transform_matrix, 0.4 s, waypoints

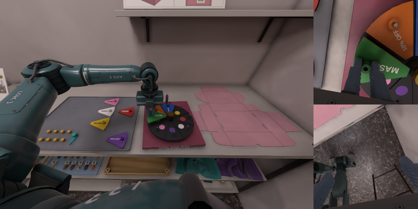R 352 -398 1052, 0 0 -100, 0 -100 0, 110. L 451 149 937, 0 0 -100, 30 -95 0, 15. Base. Head 16 40. Camera 111 23 1299, 74 21 -64, 27 -96 0
right matrix: 1.000 -0.001 0.000 0.352 -0.001 -1.000 0.000 -0.398 0.000 0.000 -1.000 1.052; gripper: 0.110
left matrix: 0.953 0.302 0.004 0.451 0.302 -0.953 0.002 0.149 0.004 0.000 -1.000 0.937; gripper: 0.015
base: 0.000 0.000 0.000
head: 0.275 0.698

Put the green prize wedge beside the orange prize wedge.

right matrix: 1.000 -0.001 0.000 0.353 -0.001 -1.000 0.000 -0.398 0.000 0.000 -1.000 1.052
left matrix: 0.953 0.303 0.005 0.451 0.303 -0.953 0.001 0.149 0.006 0.001 -1.000 0.926; gripper: 0.000
